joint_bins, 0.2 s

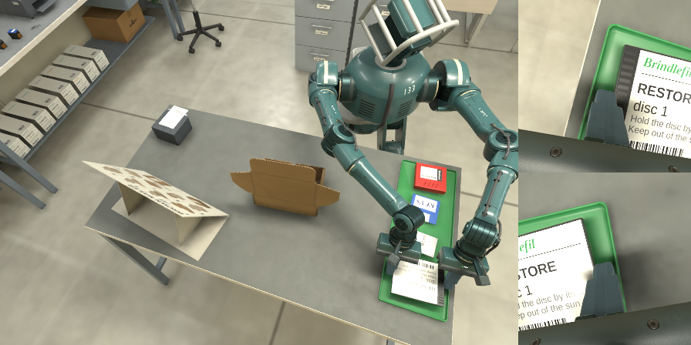R joints 101 -6 -115 38 -79 70 -123, 669 -13 45, 36 -5 -93, -23 -97 -3, 0. L joints 98 15 -104 44 99 -66 18, 700 143 48, 36 -9 -93, -20 -98 2, 0. Torso joints 255. Base. Camera 1003 -282 1059, -55 -13 -83, -10 99 -9

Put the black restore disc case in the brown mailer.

139 134 132 139 130 135 130 1 136 128 132 131 128 118 131 1 128 128 128 128
